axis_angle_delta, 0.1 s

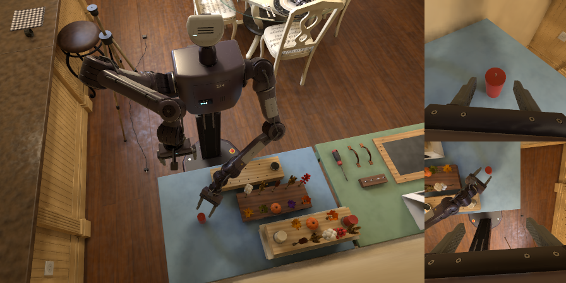R 402 -186 576, 0 0 -100, 0 -100 0, 110. L 517 -134 119, 55 -54 -64, -70 -72 0, 66. Base. Camera 816 -113 1486, -45 7 -89, 19 98 -3

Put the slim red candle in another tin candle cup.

right position: 0.1 -0.1 0.0
left position: 1.0 -1.0 -1.7; rotation: 0.74 0.15 -0.66 0.1
base: 0.0 0.0 0.0
